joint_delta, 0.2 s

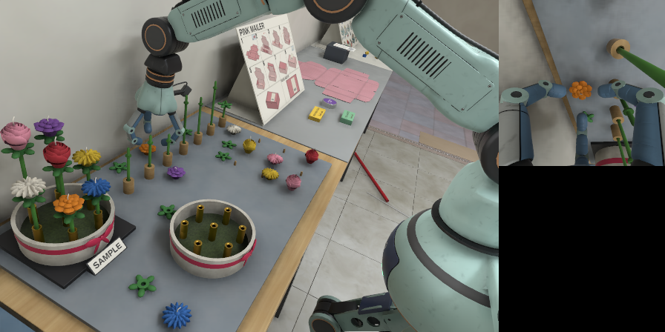R joints -3 52 63 3 51 -137, 644 42 51, 9 5 -99, -75 67 -4, 52, tips 0 -34 135, 29 17 135, -29 17 135. Torso joints 249. Base. Camera 186 638 512, 26 -79 -55, -89 -42 18

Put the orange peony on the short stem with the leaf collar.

R498521489499490502501t500500500i500500500m501499499 B500500500
